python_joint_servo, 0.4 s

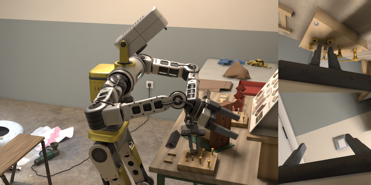R joints 64 87 -49 98 72 -38 26, 553 -495 1177, 93 -3 -37, 8 99 11, 110. L joints 83 10 -110 95 65 -31 -157, 409 -140 873, 17 -62 -77, 97 26 0, 19. Torso joints 426. Base. Camera 477 -1584 1667, -21 92 -33, 97 22 0
right.servo_j([1.117, 1.522, -0.857, 1.710, 1.255, -0.671, 0.460])
right.gripper.move(0.110)
left.servo_j([1.445, 0.182, -1.916, 1.659, 1.135, -0.549, -2.737])
left.gripper.move(0.019)
torso.move(0.426)
base.move(0.000, 0.000, 0.000)

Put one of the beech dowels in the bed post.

left.servo_j([1.445, 0.183, -1.916, 1.659, 1.136, -0.548, -2.738])
left.gripper.move(0.003)
